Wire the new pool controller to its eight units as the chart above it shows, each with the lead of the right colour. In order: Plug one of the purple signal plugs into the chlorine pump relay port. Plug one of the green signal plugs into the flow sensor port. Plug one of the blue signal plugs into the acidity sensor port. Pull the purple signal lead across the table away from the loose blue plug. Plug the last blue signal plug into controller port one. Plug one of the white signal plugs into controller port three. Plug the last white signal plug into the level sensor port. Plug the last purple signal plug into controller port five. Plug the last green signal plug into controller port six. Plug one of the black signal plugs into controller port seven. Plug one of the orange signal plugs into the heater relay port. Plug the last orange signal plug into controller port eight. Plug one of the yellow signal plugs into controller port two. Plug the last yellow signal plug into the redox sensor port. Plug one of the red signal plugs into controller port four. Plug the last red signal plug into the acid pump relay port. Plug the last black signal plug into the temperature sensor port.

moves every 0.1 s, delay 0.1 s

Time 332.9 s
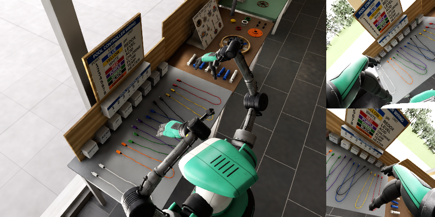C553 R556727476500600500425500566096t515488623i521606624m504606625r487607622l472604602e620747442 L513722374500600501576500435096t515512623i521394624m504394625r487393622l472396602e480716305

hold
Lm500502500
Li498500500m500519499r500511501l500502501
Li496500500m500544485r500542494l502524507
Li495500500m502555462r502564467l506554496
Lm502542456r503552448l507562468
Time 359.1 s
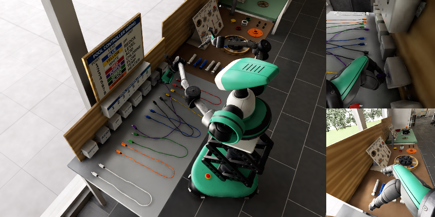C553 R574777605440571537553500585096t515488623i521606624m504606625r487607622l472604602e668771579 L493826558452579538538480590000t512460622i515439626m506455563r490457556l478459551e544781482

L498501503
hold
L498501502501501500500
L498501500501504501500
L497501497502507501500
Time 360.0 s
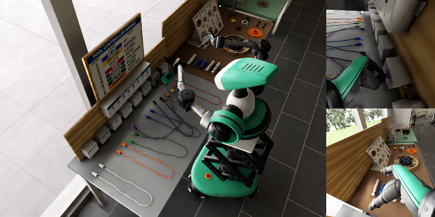C553 R573778605440571537553500585096t515488623i521606624m504606625r487607622l472604602e668771579 L493826558453577544545478586000t513461623i516440626m506455562r490457556l478459551e535782476

hold
Lt504479491i504525490
Lt501496499i501504499
Lt500501500i499499500
Li499498500
Lt500501499i499498499
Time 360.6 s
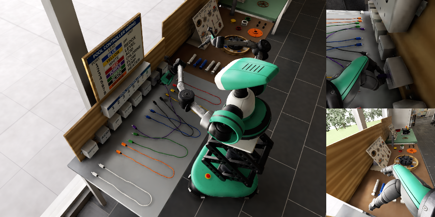C553 R573778605440571537553500585096t515488623i521606624m504606625r487607622l472604602e668771579 L493827557454577544545478586003t514465624i516439626m506455562r490457556l478459551e535782475

Lt500501499i499497499
Lt500507500i499494500m500501503r500502502l500501501
Lt501508501i499496500m500501504r500503504l500501503
Lm500501508r500502507l501502506
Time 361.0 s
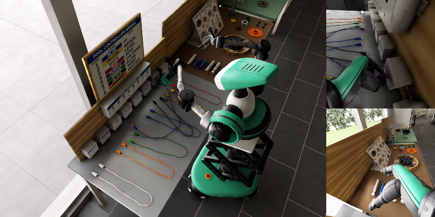C553 R573778605440571537553500585096t515488623i521606624m504606625r487607622l472604602e668771579 L492827557454577544545478586009t514469623i515434626m506456564r490458557l478459551e535782475

Lt501502501
Lm500500504r500500503
Lm500500502r500500502l500500502
Lm500500502r500500502l500500502
Lm500500502r500500502
Lm500500502r500500502l500500502
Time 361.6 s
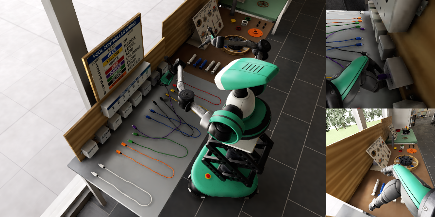C553 R573778605440571537553500585096t515488623i521606624m504606625r487607622l472604602e668771579 L492827557454577544545478586013t515473625i515433626m507457571r490459564l479461557e535782475

Lm500500502
L501499499
L502497498
L505491495
L511486490
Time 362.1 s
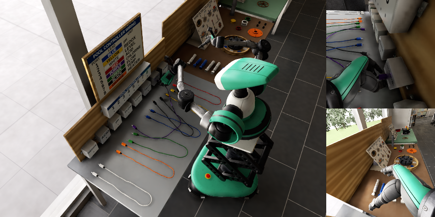C553 R573778605440571537553500585096t515488623i521606624m504606625r487607622l472604602e668771579 L493826557454577544545478586013t515473625i515433626m507457574r490459566l478461560e534782475

L520482483e483487485
L527482475499499500500e481485481
L531486465e479482478
L528492457498499500500e478478474
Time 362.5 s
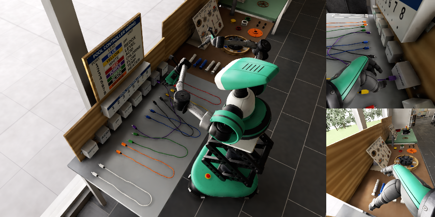C553 R573777605440571537553500585096t515488623i521606624m504606625r487607622l472604602e668770579 L502818549453577544545478586013t515473625i515433626m507457574r490459566l478461560e528777469

L516496450497498501500e479472470
L505499446496497501500e482468467
L496500445496496501500e486464465
L490500445496496501500e490463464
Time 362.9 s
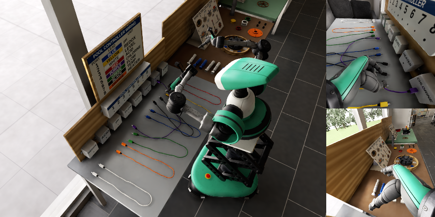C553 R573777605440571537553500585096t515488623i521606624m504606625r487607622l472604602e668771579 L508817528451577541544481588013t515473625i515433626m507457574r490459566l478461560e519766456

L483501447496496501500e494463464
L477501450496496501500e499464465
L473501451496497501500e498474463
L473501452497497500500e494488459
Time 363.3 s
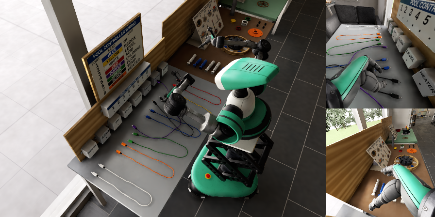C553 R573778605440571537553500585096t515488623i521606624m504606625r487607622l472604602e668771579 L500817507447577536541486590013t515473625i515433626m507457574r490459566l478461560e516750440

L473501454497497500500e493497459
L472501454497497501500e495499458
L472501454497497502500
L473501455497497502500e498505458
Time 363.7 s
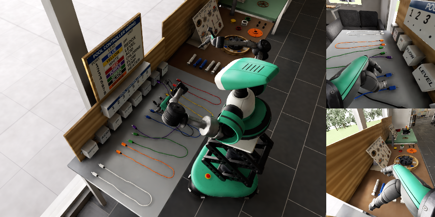C553 R573778605440571537552500585096t515488623i521606624m504606625r487607622l472604602e668771579 L488817487444577531538490592013t515473625i515433626m507457574r490459566l478461560e514747422

L473501455497497502500e499510457
L473501455498497502500e503507456
L473502455498497501500
L474503458498498502500
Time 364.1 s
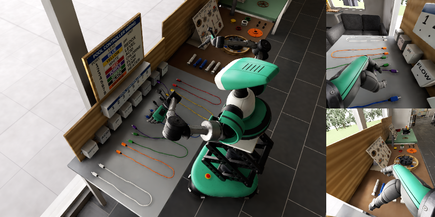C553 R573777605440571537552500585096t515488623i521606624m504606625r487607622l472604602e668770579 L476818467441577526534495594013t515473625i515433626m507457574r490459566l478461560e514750404

L477510463498498502500e504522467
L482517472498498501500e501527474
L489523485e497525490
L495523496e496514501
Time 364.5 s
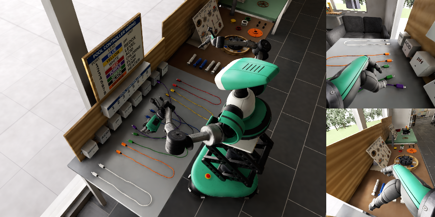C553 R573778605440571537553500585096t515488623i521606624m504606625r487607622l472604602e668771579 L467822453440577522532498595013t515473625i515433626m507457574r490459566l478461560e516758389

L499518501
L500511501500500501500
hold
L501501500
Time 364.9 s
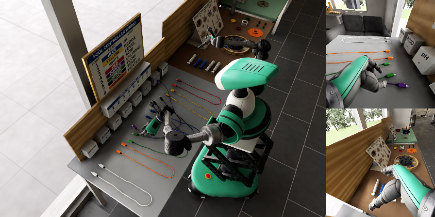C553 R573778605440571537553500585096t515488623i521606624m504606625r487607622l472604602e668771579 L466830452439576522532499595013t515473625i515433626m507457574r490459566l478461560e514762390

hold
hold
L493503500e499507500
L486507500e498511501
L481511499500500501500e497511503
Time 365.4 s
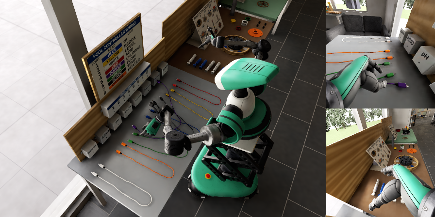C553 R573778605440571537553500585096t515488623i521606624m504606625r487607622l472604602e668771579 L465830453439576522532499595013t515473625i515433626m507457574r490459566l478461560e514763390

L480511500500501502500
L486514500
L492512500
L497511500
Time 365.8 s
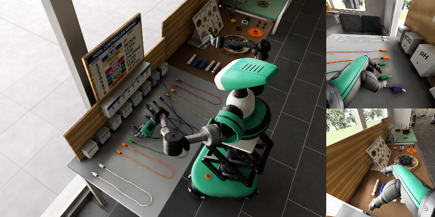C553 R573778605440571537553500585096t515488623i521606624m504606625r487607622l472604602e668771579 L457836452438575522532499595013t515473625i515433626m507457574r490459566l478461560e513766392

L499508500
L500504500e500505499
hold
hold
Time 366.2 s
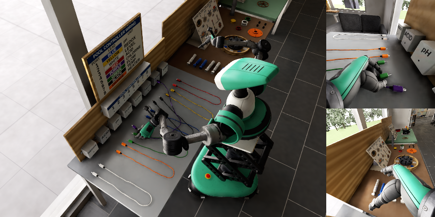C553 R573778605440571537553500585096t515488623i521606624m504606625r487607622l472604602e668770579 L456839453438575522532499595012t515472624i515433626m507457574r490459566l478461560e512768393

hold
L500500499t499497500i500503500
L499499498t499495500i500505500
Li500505500
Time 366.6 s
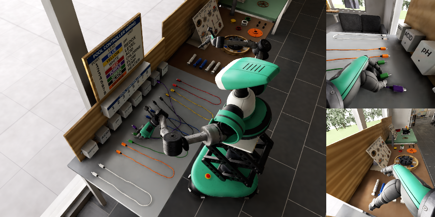C553 R573778605440571537553500585096t515488623i521606624m504606625r487607622l472604602e668770579 L456839452438575522532499595012t516472625i515434626m507457574r490459566l478461560e512769392

Lt500495500i501506500
Lt500495500i501506500
Lt500495500i501506500
Lt500497499i500504499
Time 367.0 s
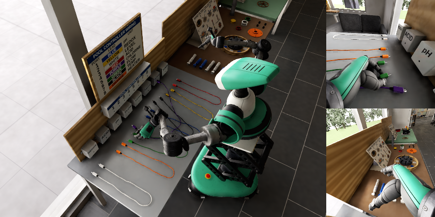C553 R573778605440571537553500585096t515488623i521606624m504606625r487607622l472604602e668770579 L456839452438575522532499595004t515467625i516440626m507457574r490459566l478461560e513769392

Lt500491497i501509497m500500498r500500498l501500498
Lt501485494i502514494m500500497r500500497
Lt501486495i502513495m500500497l501499497
L500498500m500500497r500500497l501500497
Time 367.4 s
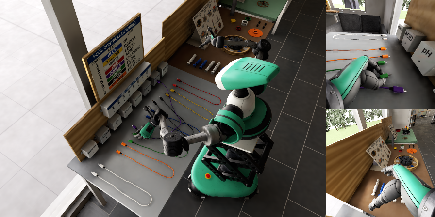C553 R573778605440571537553500585096t515488623i521606624m504606625r487607622l472604602e668770579 L456839452438575522532499595002t515466625i516441626m507457573r490459565l479461559e513769392

L501491500t501492497i501508497m500500497r500500497
L501481500t501494498i501506498m500500497r500500497l500500498
L501467502m500500497r500500497l500500498
L501459506500502500500m500500497l500500498
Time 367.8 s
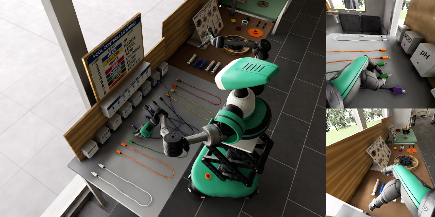C553 R573778605440571537553500585096t515488623i521606624m504606625r487607622l472604602e668770579 L456835452438575522532499595002t515466624i516441625m507456569r490460561l479461555e513767391

L504468521500507500500t501492498i501507498m500500497r500499498l500499498
L505484536500512501500t500493498r500499498
L506499544500514502500m500499498e492494525
L504506544500513502500r499499499l500499499e492496526
